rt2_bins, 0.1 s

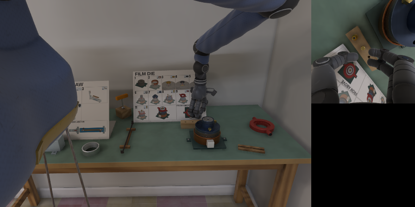R 769 -497 887, -1 -1 -100, -88 47 0, 24, tips 0 -24 158, 15 22 160, -15 22 160. Base. Camera -254 -434 1410, 90 15 -41, 15 -99 -4

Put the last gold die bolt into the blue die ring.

0 128 128 126 128 128 128 215 128 128 128 128 128 128 128 128 128 128 128 128
